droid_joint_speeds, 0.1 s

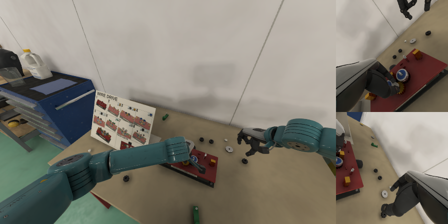R joints 18 87 -28 129 50 -55 51, 409 -369 164, 0 0 -100, 100 0 0, 27, tips 15 18 124, 15 76 125, 7 43 74. L joints 63 1 -83 93 27 -77 60, 423 -125 100, -1 -1 -100, -87 50 0, 3, tips 15 -34 125, 15 -60 126, 6 -45 63. Torso joints 381. Base. Camera 131 -9 601, 79 -9 -61, -11 -99 0

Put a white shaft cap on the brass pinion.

[0.00, 0.00, 0.00, 0.00, 0.00, 0.00, 0.00, 0.71, 0.000, 0.000, 0.000, 0.000, 0.000, 0.000, 0.000, 0.000, 0.000, -0.02, 0.00, -0.01, -0.02, -0.02, 0.03, 0.00, 1.00, 0.000, 0.000, 0.000, 0.000, 0.000, 0.000, 0.000, 0.000, 0.000, 0.000, 0.000, 0.000, 0.00]
